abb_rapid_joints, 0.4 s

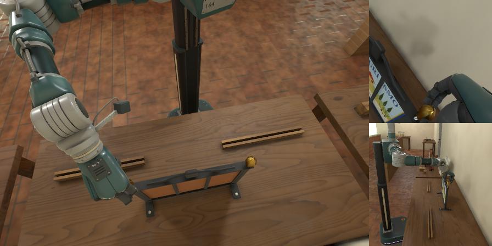R joints 77 95 -84 98 91 -47 -2, 475 -489 298, -1 0 -100, 100 9 -1, 21, tips 15 29 124, 24 65 125, 6 65 125, -10 43 55, -22 42 51. Torso joints 790. Base. Camera 639 -394 775, -45 21 -87, 48 88 -3
MoveAbsJ [77.1,94.6,-83.8,97.8,91.1,-46.7,-2.3], vmax, fine, tool0;
g_MoveTo 21.2;
Set_thumb [14.9,28.6,124.2];
Set_index [23.6,64.8,125.3];
Set_middle [6.4,64.7,125.3];
Set_ring [-9.7,43.5,55.5];
Set_little [-22.1,42.0,50.8];
Set_torso [789.5];
Set_base [0.0,0.0,0.0];

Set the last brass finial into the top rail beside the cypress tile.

MoveAbsJ [76.7,95.1,-84.2,98.3,91.1,-45.8,-2.4], vmax, fine, tool0;
g_MoveTo 6.4;
Set_thumb [15.8,40.3,121.2];
Set_index [22.7,59.1,123.9];
Set_middle [6.1,59.0,122.9];
Set_ring [-9.8,43.7,55.3];
Set_little [-21.8,42.1,50.8];
